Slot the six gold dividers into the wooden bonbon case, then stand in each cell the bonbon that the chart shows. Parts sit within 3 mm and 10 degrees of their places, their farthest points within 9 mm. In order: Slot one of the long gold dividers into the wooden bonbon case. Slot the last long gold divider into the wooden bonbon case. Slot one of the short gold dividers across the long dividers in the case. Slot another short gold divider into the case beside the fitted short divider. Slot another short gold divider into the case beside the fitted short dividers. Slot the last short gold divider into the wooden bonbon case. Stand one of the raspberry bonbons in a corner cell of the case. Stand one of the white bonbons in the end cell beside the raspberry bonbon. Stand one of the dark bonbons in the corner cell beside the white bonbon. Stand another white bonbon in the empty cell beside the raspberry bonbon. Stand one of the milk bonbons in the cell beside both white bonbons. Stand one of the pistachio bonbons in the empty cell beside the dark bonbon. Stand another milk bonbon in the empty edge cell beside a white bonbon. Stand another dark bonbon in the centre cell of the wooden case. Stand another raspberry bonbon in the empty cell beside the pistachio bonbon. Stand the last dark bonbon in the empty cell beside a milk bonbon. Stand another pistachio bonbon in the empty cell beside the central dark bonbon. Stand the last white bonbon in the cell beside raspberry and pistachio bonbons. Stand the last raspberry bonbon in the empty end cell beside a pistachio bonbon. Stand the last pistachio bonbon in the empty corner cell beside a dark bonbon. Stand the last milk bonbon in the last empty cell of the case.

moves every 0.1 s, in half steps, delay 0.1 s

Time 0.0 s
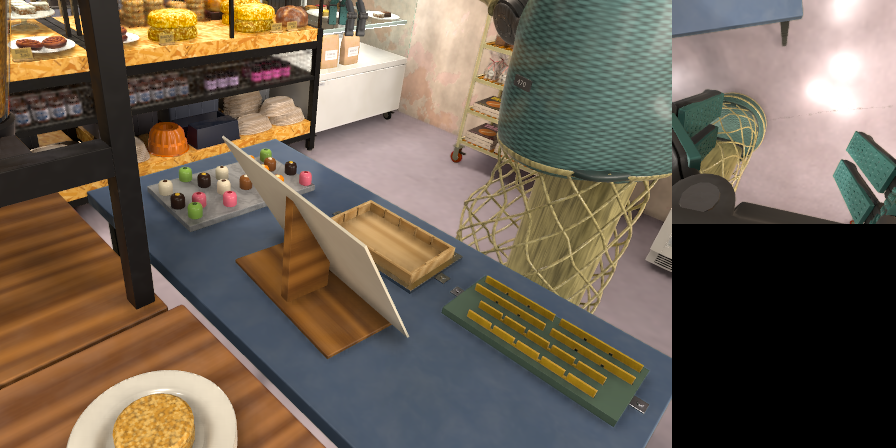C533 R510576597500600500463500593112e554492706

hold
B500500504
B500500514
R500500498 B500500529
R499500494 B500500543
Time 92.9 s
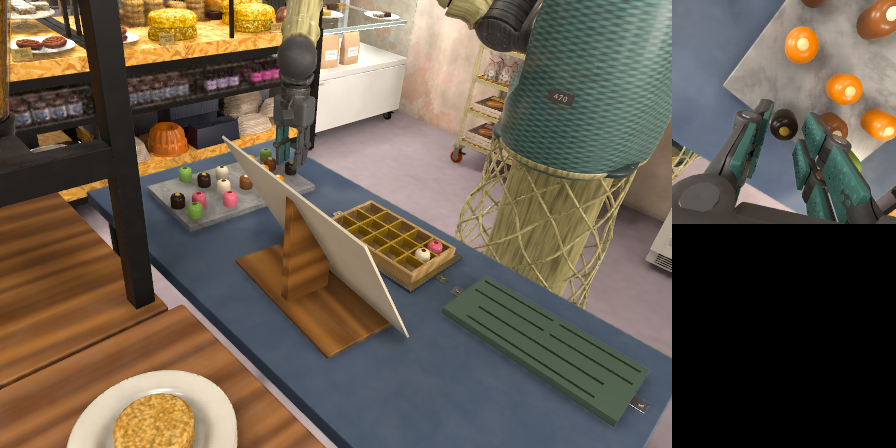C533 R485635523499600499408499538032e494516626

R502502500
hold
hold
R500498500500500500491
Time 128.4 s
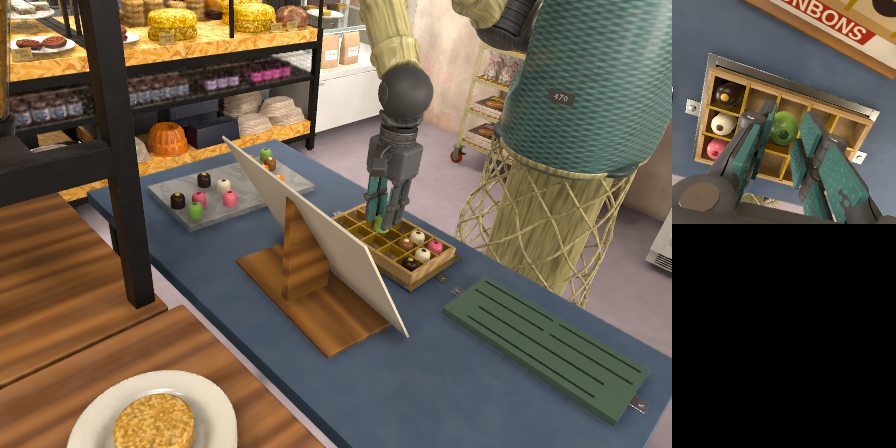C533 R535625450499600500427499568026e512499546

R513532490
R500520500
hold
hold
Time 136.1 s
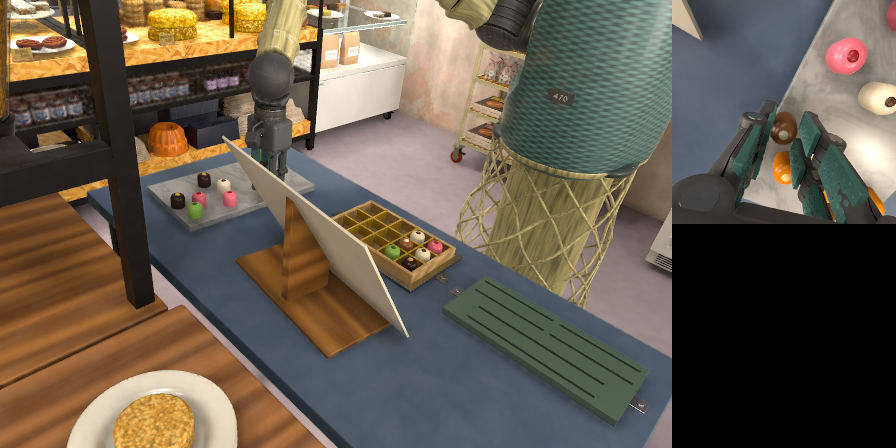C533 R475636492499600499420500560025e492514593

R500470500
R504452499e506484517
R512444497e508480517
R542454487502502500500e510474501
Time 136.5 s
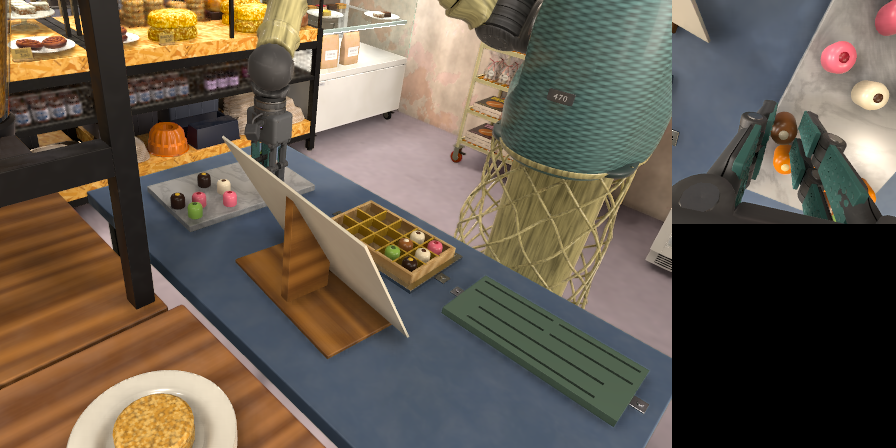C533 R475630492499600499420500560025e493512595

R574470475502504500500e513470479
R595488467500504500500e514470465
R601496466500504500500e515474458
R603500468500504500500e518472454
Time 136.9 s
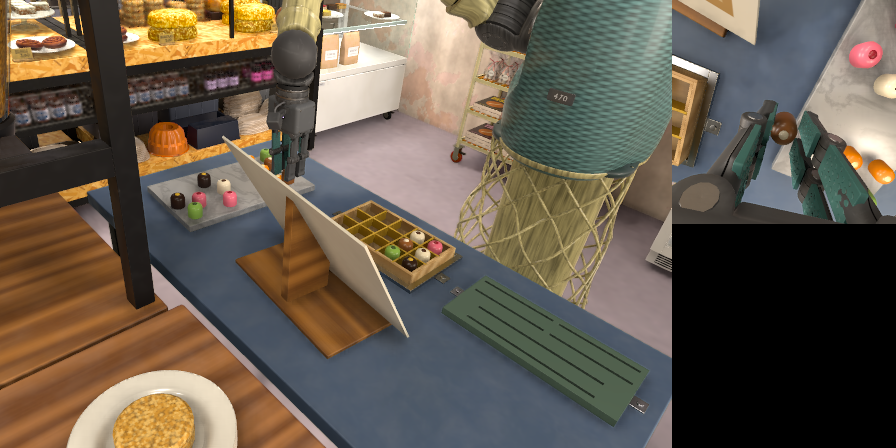C533 R488623488499600500422500562025e496506592

R603502468500506498500e519476448
R603502466e519476446
R603502466500504498500e521478442
R601500468500504500500e525478441
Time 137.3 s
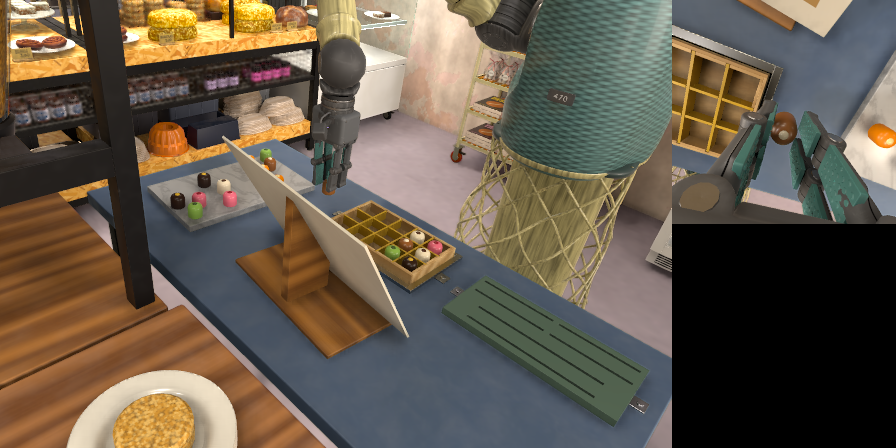C533 R510624481499600500424499565025e500500580

R601500468500506500500e528478439
R603500466e530478435
R601502468500504498500e532482433
R586514472498504498500e528490437
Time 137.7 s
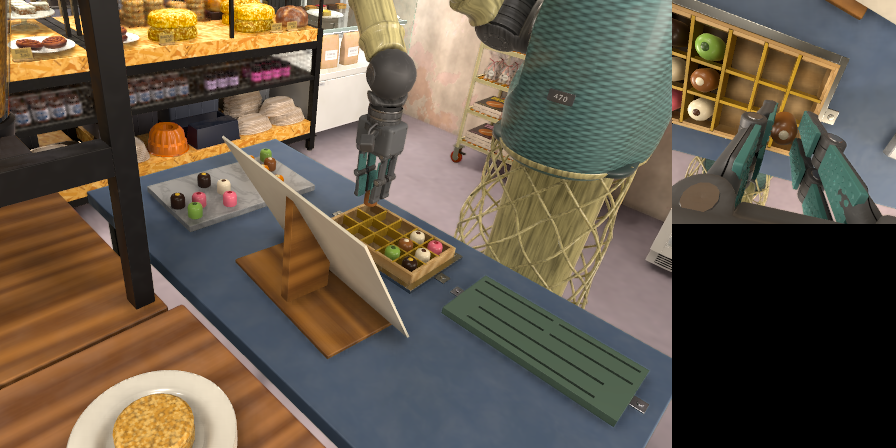C533 R532624474499600500426499567025e506495566

R569528478498504498500e523500440
R540534487e511510457
R515530496500502500500e503514476
R500516500
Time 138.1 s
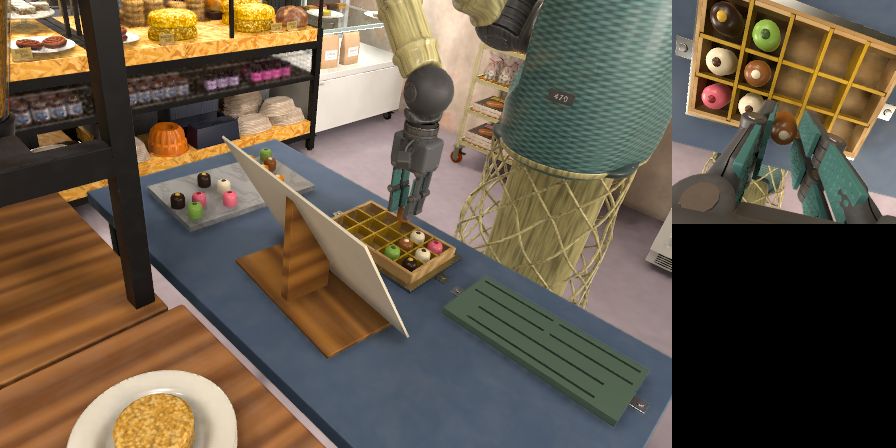C533 R546629469499600500428500569025e512494554

hold
hold
hold
hold
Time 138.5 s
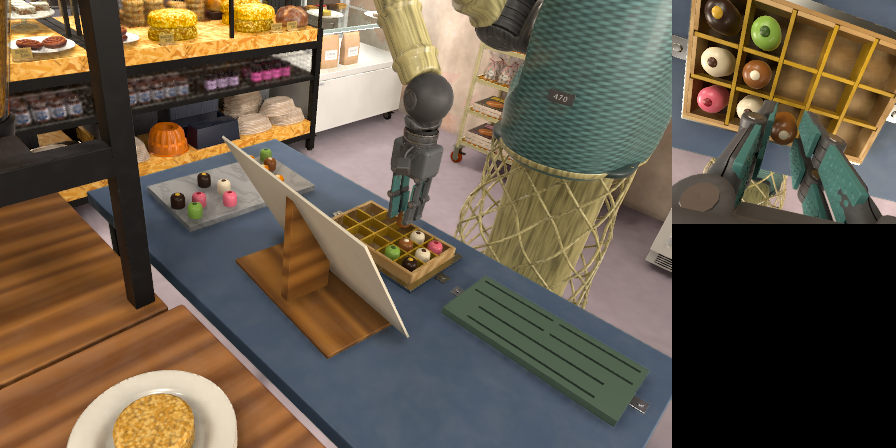C533 R546631469499600500428500570025e511495553

hold
hold
R500500502
hold
hold
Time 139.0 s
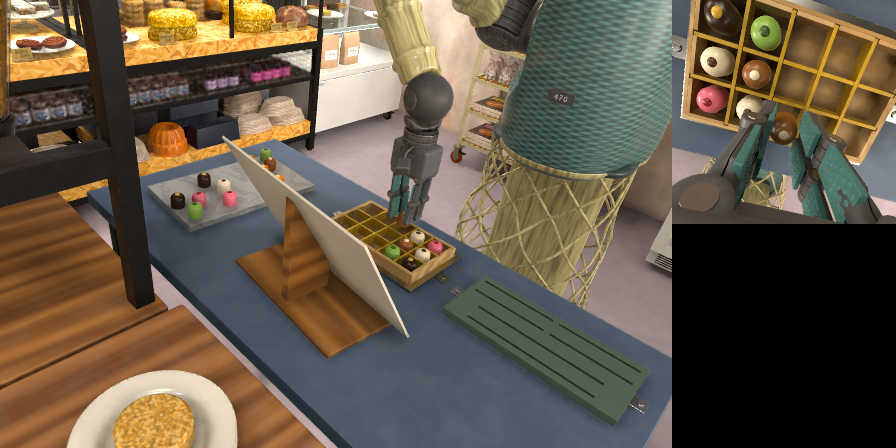C533 R546631469499600500428500570025e511495553

hold
R500508498
R500516498
R500524500
R500524500
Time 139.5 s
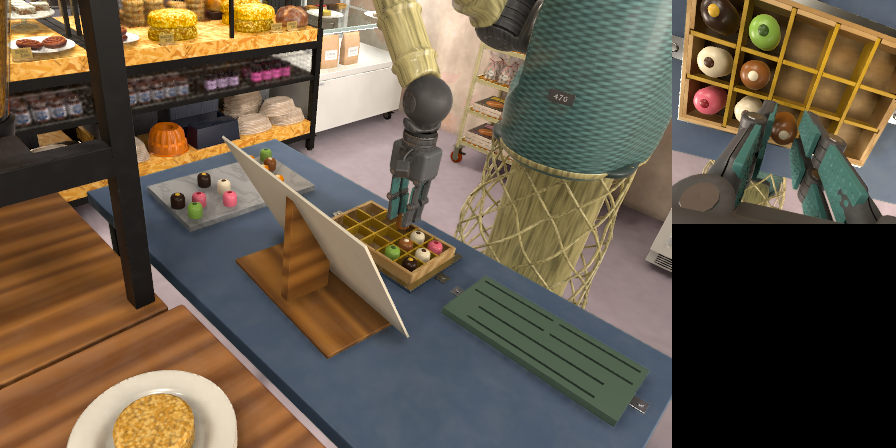C533 R546633469499600500428500570025e511496552

R502520500
R502512500
hold
hold
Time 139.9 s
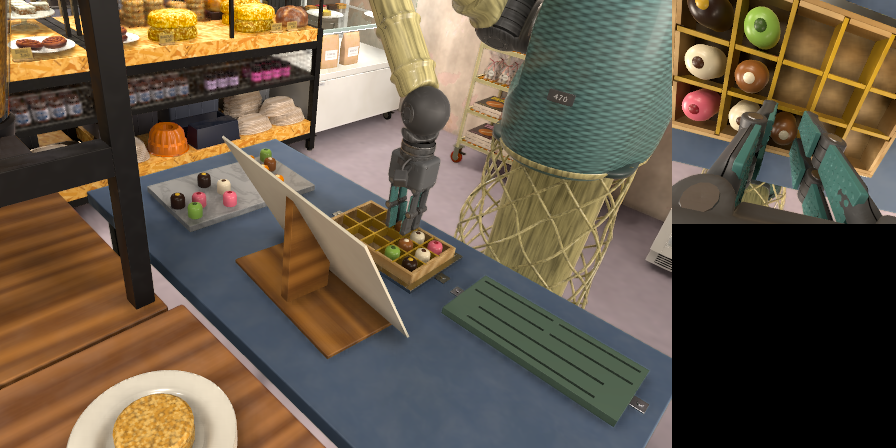C533 R546637469499600500428500570025e512498549

R500500500500500500510
R500500500500500500503
hold
hold
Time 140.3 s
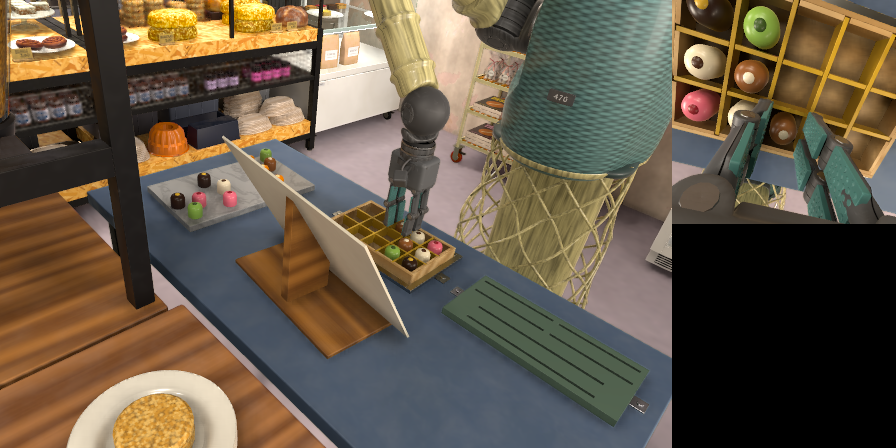C533 R546637469499600500428500570035e512498549

hold
hold
hold
R500486500e495498511
R498470500
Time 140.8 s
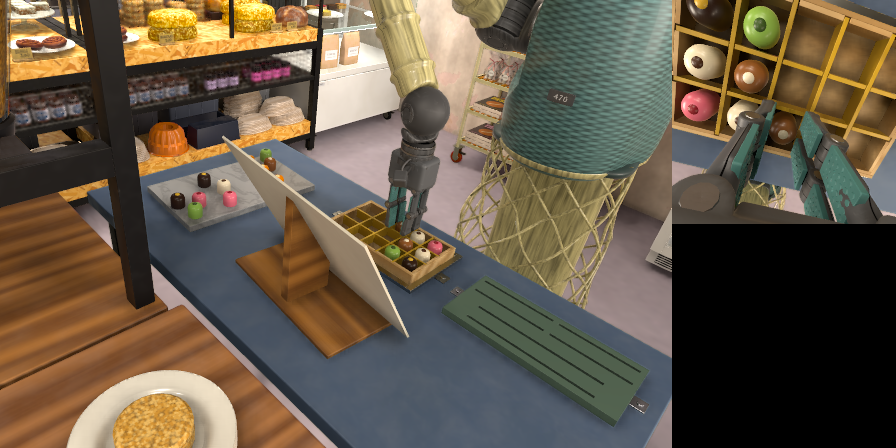C533 R546637469499600500428500570028e512498549

R481452506500498500500
R458444511
R429460519500498500500e473498569
R406486527500498500500e463518570
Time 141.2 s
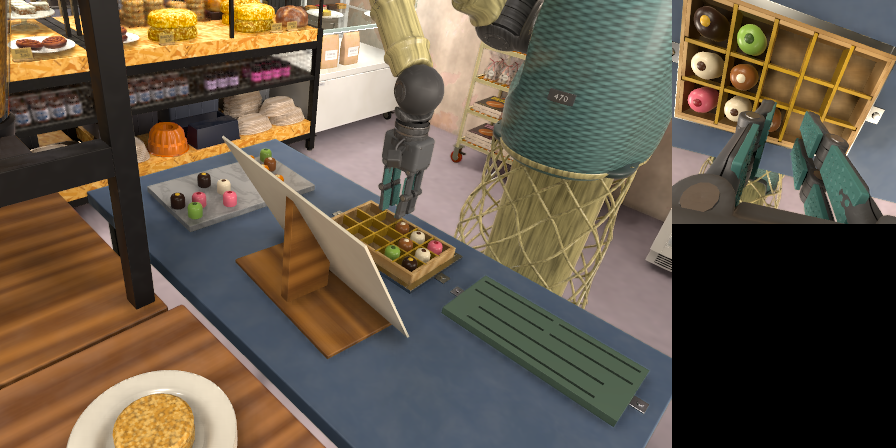C533 R540627470499600499428500569028e510494557

R394502529e463526568
R392502527500498500500e468526565
R396498529500496500500e472524561
R396498529e475524557
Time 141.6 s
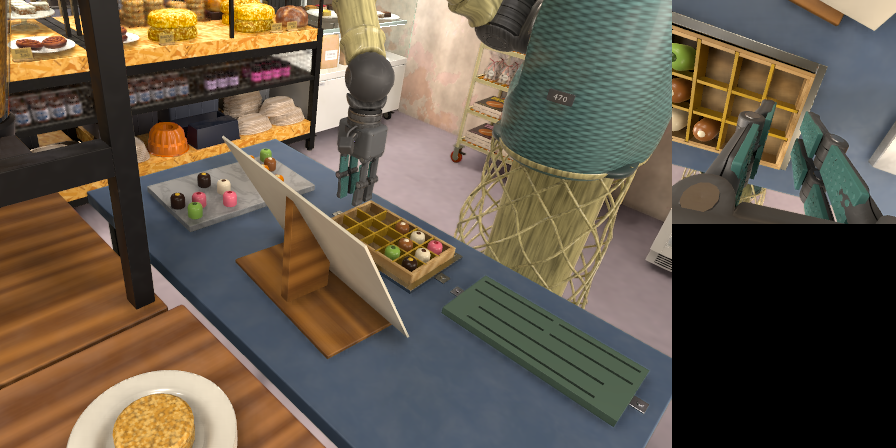C533 R518627477500600499426501568028e502499572

R394500529500498502500e478526552
R394502527500498502500e480526548
R394500527e482526544
R396498529502496502500e483526540
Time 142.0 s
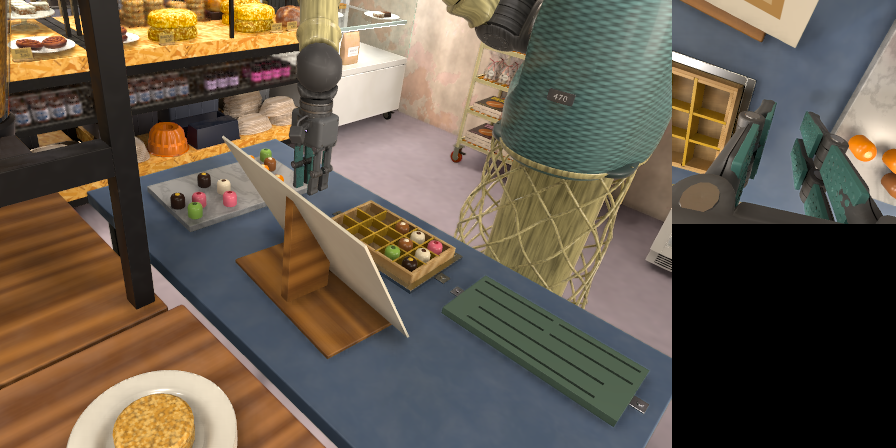C533 R495627483500600499425501566028e497505584

R396498527e486526535
R396500527500498502500e486526531
R396500527500498500500e489526527
R396498527500498500500e489526521
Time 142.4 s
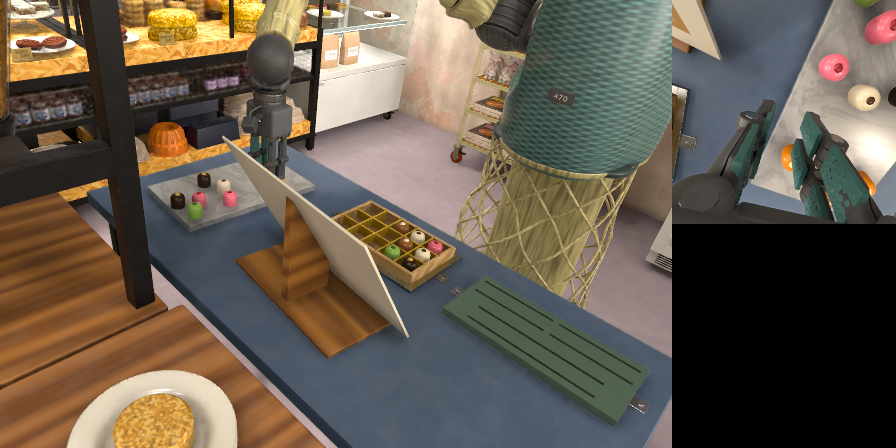C533 R472627490500600500424500565028e494511592

R396500527500496502500e490526517
R398498528e490524513
R404502526500498502500e489528505
R414506524
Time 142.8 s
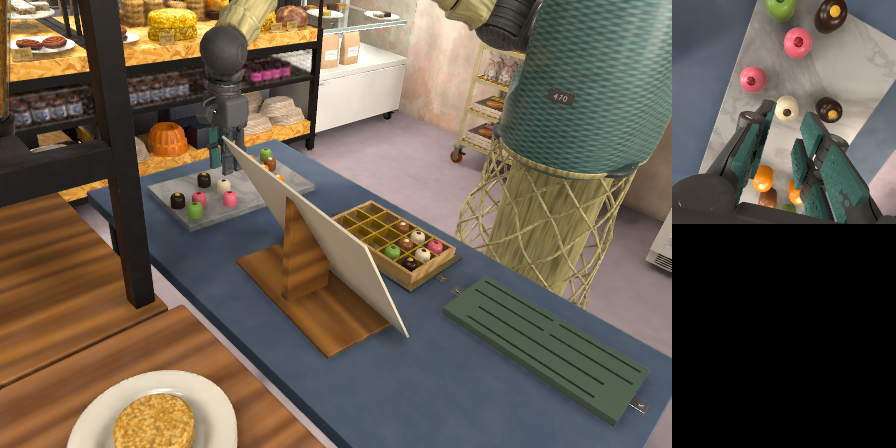C533 R449627496500600499422500563028e491517596

R442514513500498502500
R473520505
R492514501
hold
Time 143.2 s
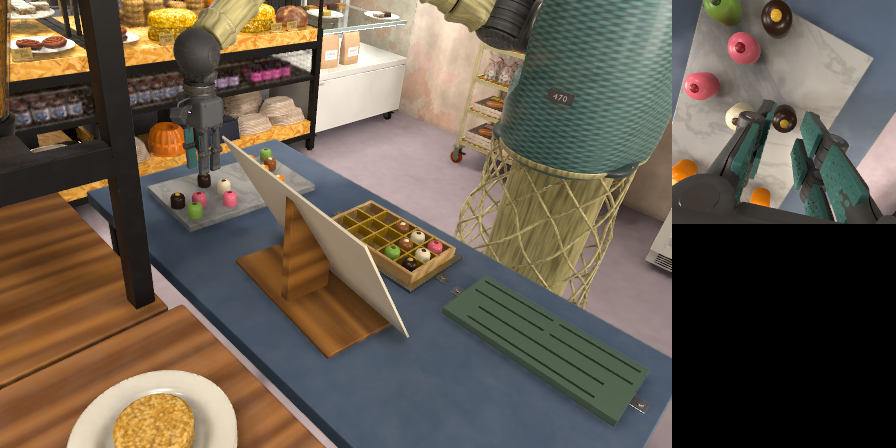C533 R438630499500600500422500562028e490522595

R502498498
hold
hold
hold
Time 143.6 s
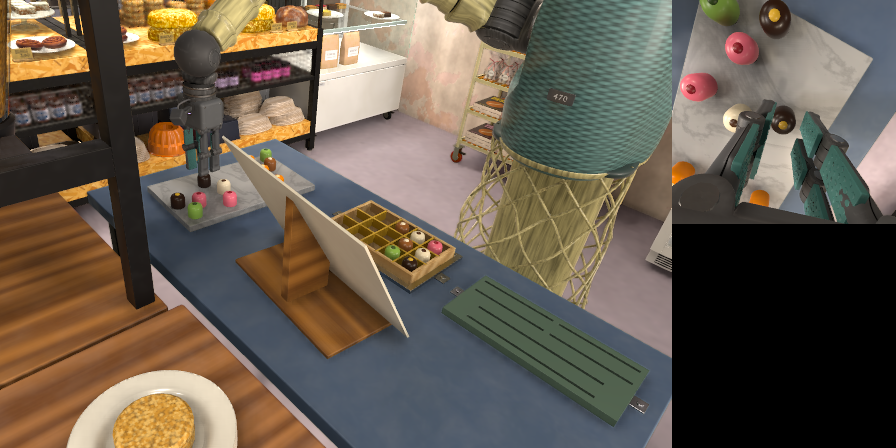C533 R438631499499600500422500562028e490522595

hold
R504496499
hold
R502498498
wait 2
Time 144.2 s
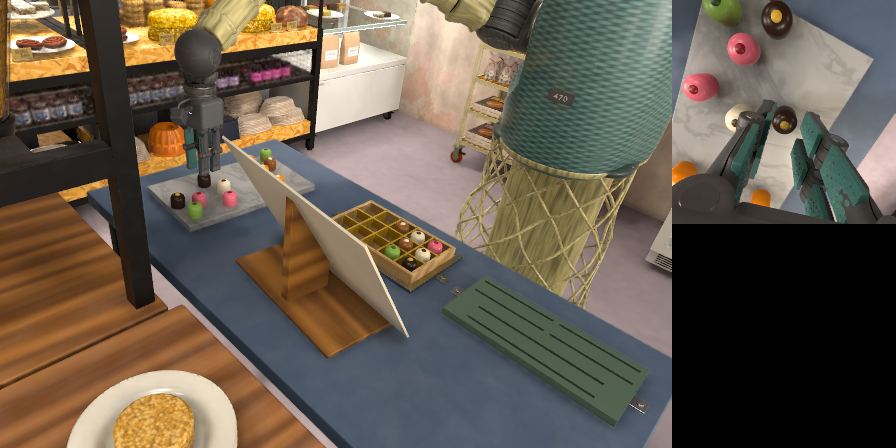C533 R439630499499600500422500562028e490521595

R502506500500500500504
R502512500
R500516500
R500516500
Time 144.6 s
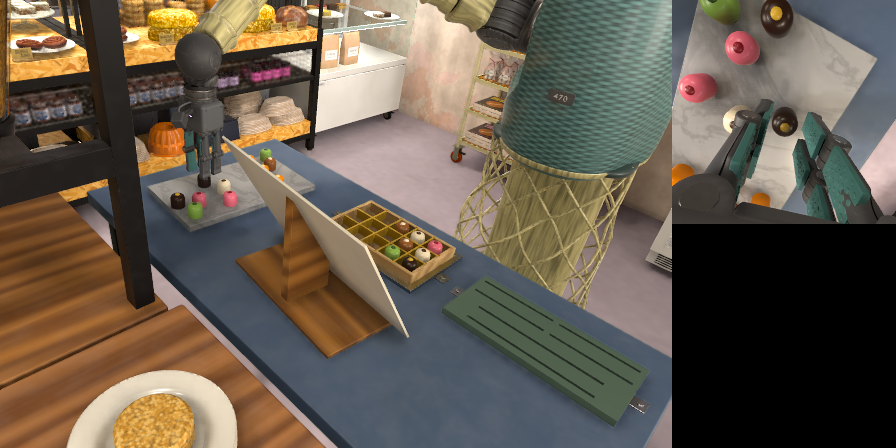C533 R439632499500600500422500562032e490522595

R502514500
R502512498
R502508498
hold
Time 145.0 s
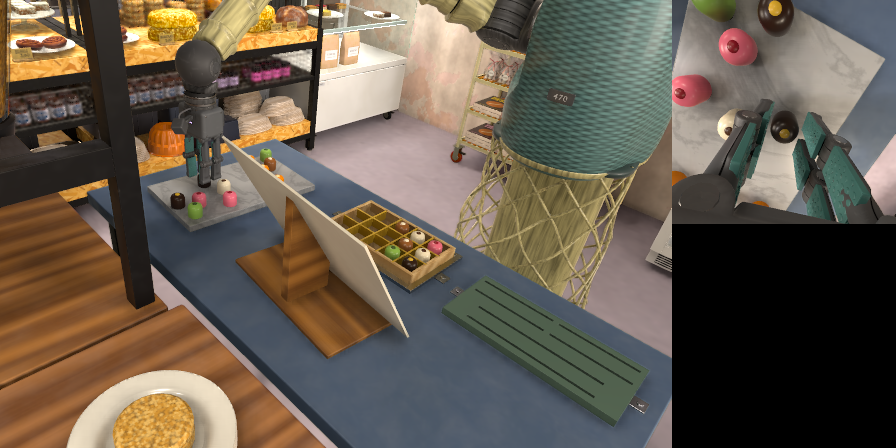C533 R439635498500600500422500562032e489523593

hold
hold
R500498500500500500491
hold
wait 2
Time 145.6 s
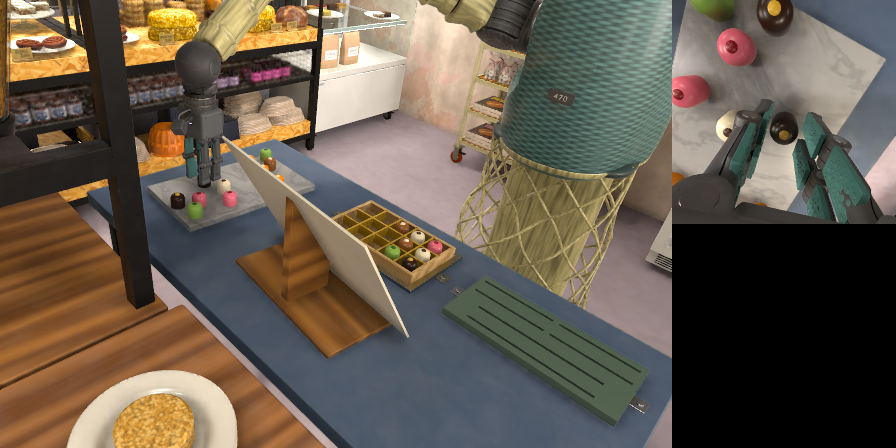C533 R439636498500600499422500562032e489524593

hold
hold
hold
hold
hold
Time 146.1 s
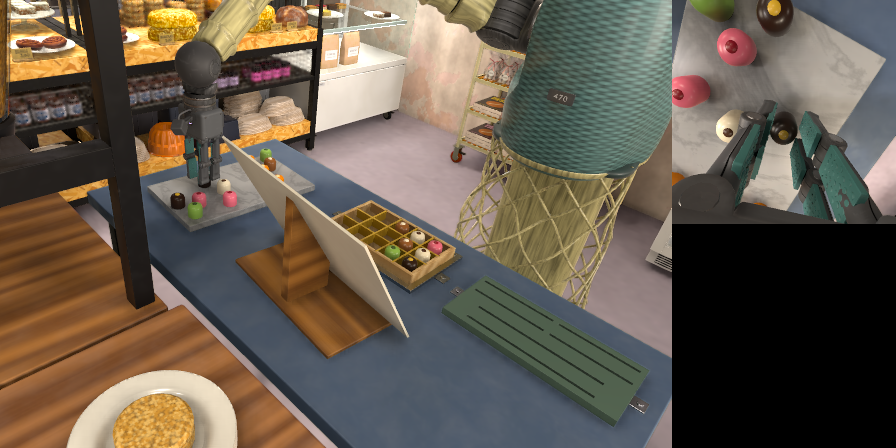C533 R439636498500600499422500562026e489524593

R502498500500500500496
hold
hold
R502484500e501498510
R502466500e503490512
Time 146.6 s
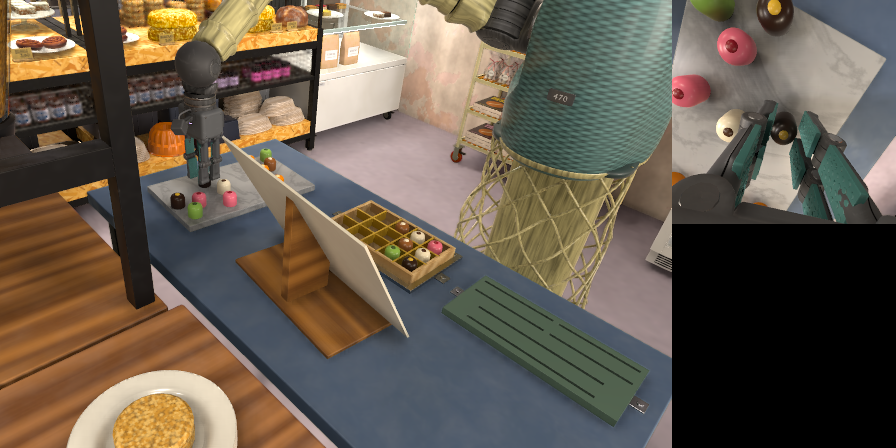C533 R439635499500600500422500562025e489524593

R506446499e506478515
R519438494e508472513
R553452482502502500500e509470507
R588476473
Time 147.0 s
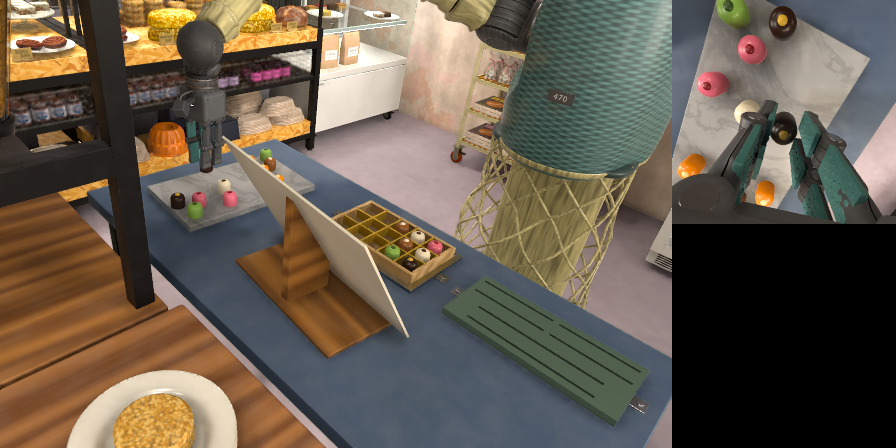C533 R441625498499600499422500563025e490520597

R605494467500502500500
R609498465500504500500e512472487
R611500467e510476481
R609500465500502498500e511474473
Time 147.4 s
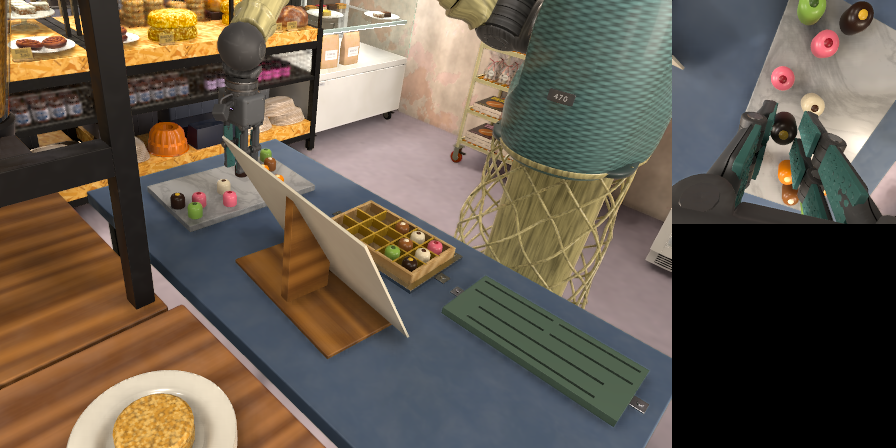C533 R463623491499600500423499564025e493513595

R609500463500502498500e514472467
R609500463500502498500e515474462
R607500463500504498500e515474458
R606500461e516478452
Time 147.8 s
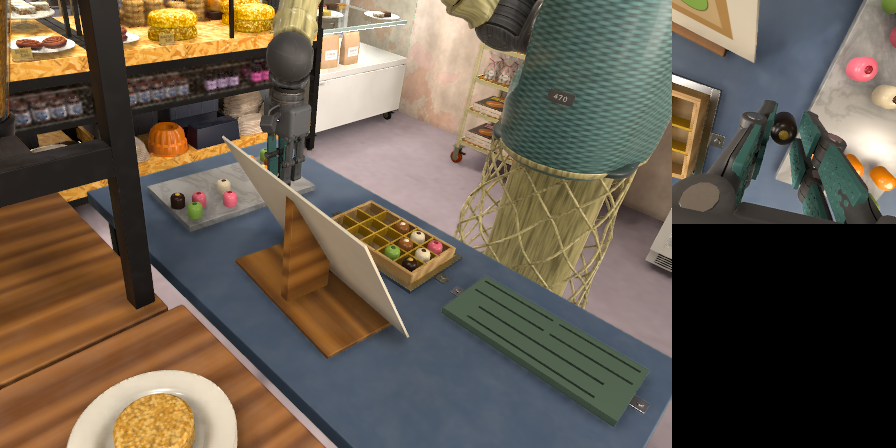C533 R486623483499600500424499565025e496507588

R608502459500502500500e521476446
R608502459500502500500e523476442
R606498459500504498500e526476439
R606500459e526478435
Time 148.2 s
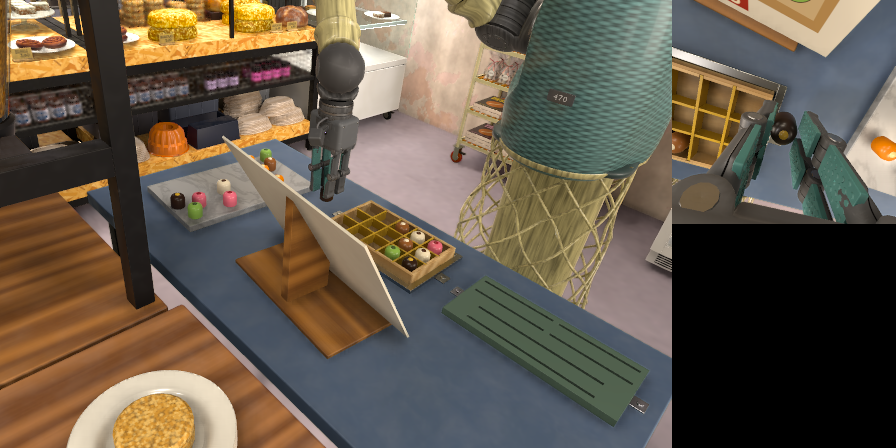C533 R509624474499600500426499567025e500501576

R604500456e528480433
R602502454498502500500e533484429
R594512459500504500500e533490429
R579524467e526500435
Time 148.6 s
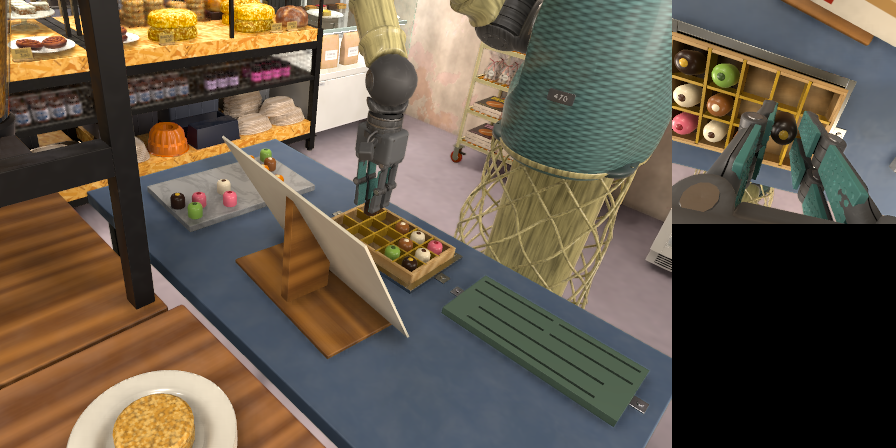C533 R531624465499600500427499569025e507496561

R547532480e514510455
R515534494
R500520500
hold
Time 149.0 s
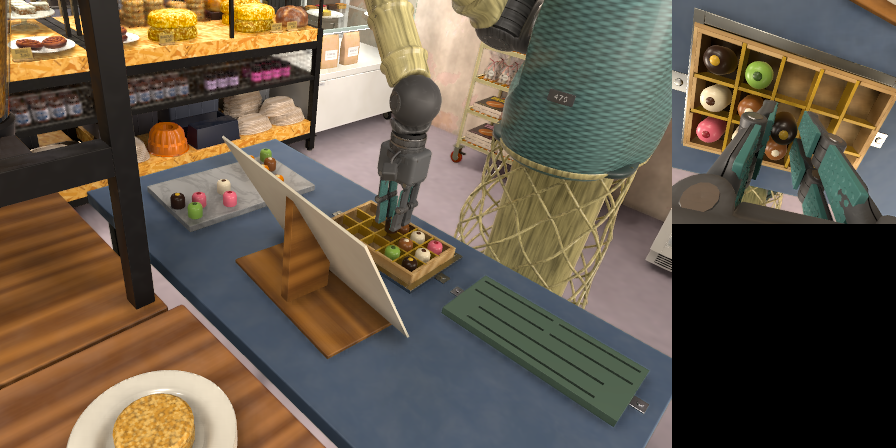C533 R539631461499600500428499569025e511498550

hold
R502500500
hold
hold
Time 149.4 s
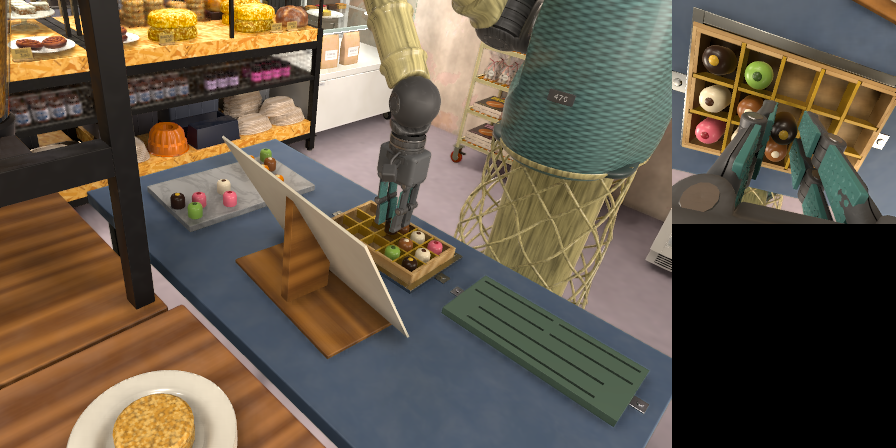C533 R540631461499600500428500569025e511498550

R498500502
hold
hold
R500500500
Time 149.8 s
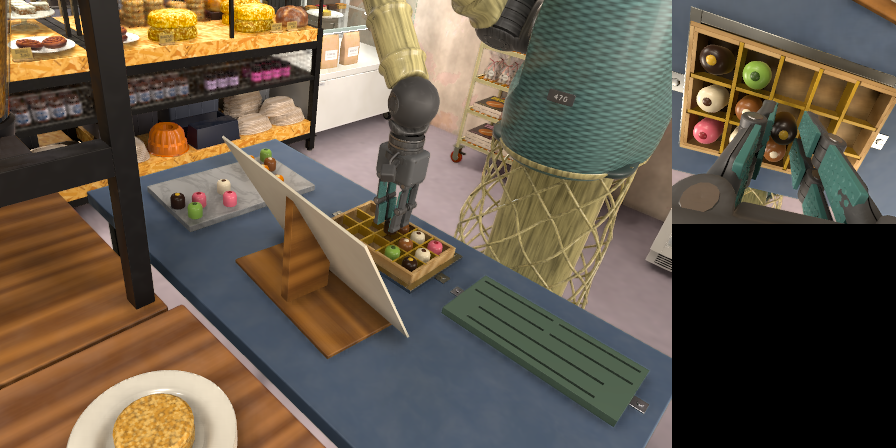C533 R539631461499600500428500569025e511498550

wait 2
R500508500
R500518500
R500524498
R500524498498502500500
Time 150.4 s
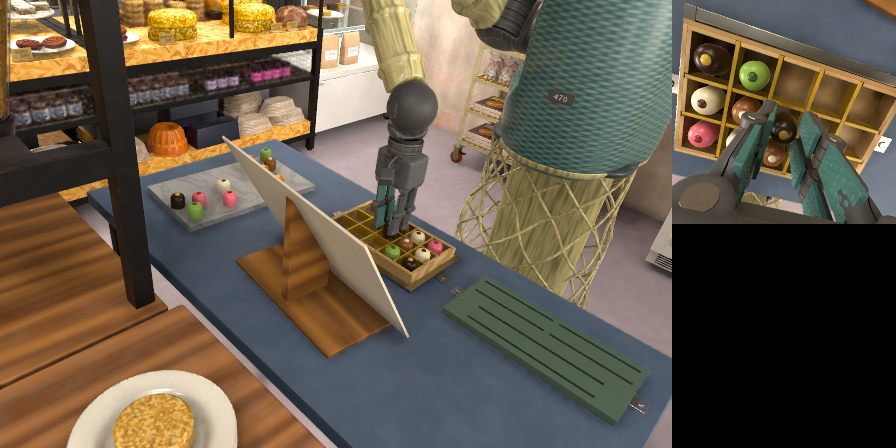C533 R539634462499600500428499569025e511499549

R500518498
R502512500
hold
hold
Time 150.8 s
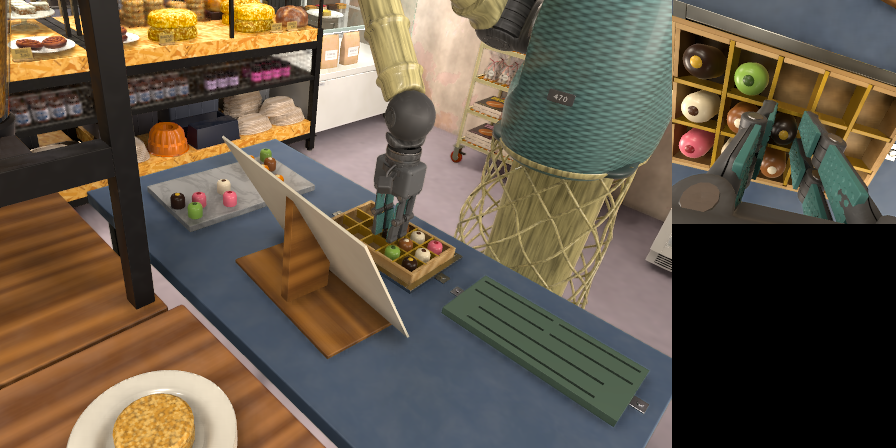C533 R539637461500600499428500570025e511501547

R500500500
hold
R500500500500500500510
R500500500500500500503
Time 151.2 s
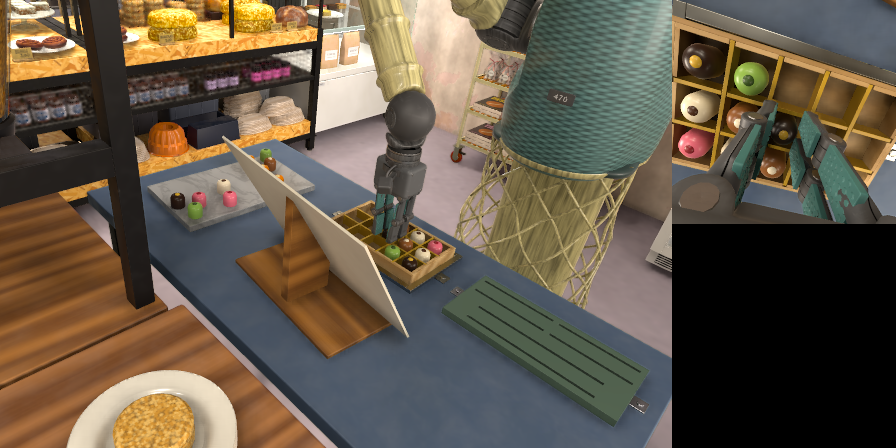C533 R539637461500600499428500570026e511501547

hold
hold
hold
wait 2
R502486500e497498508
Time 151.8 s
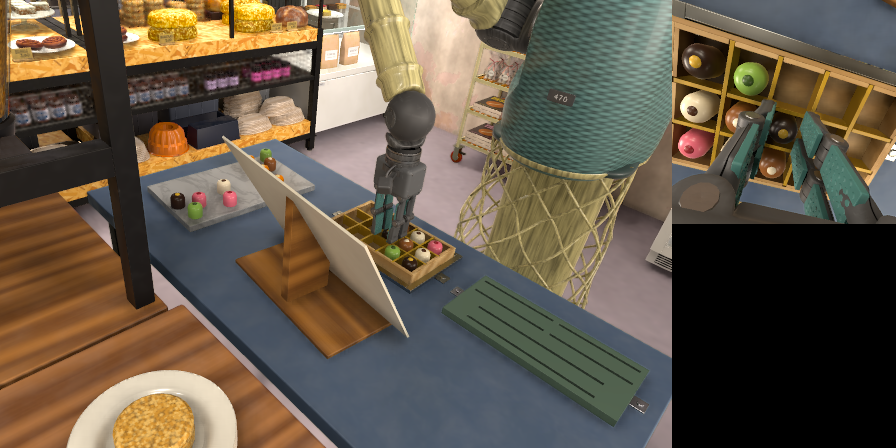C533 R539637461500600499428500570028e511501547

R498470502e496490518
R485450510e493480537
R465442522e487480555
R437460537e477490570
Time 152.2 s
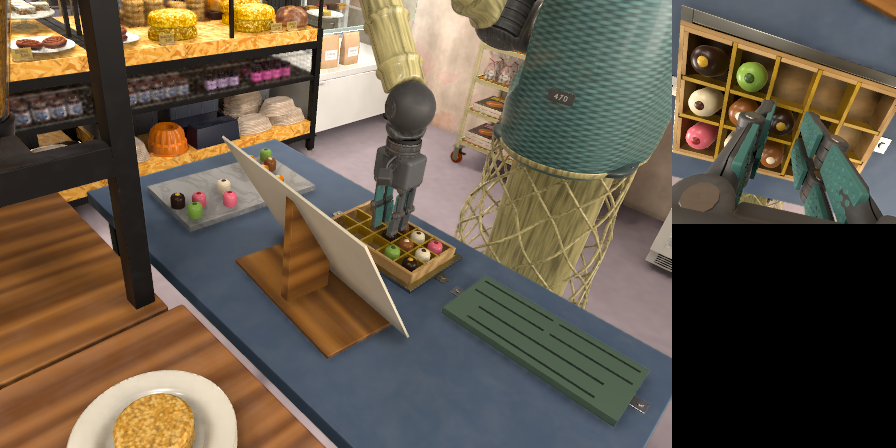C533 R538632462499600499428500570028e510498551

R414486548500502500500e469506575
R403500549e467516574
R400500546502502500500e469518569
R400500540502502500500e472522563
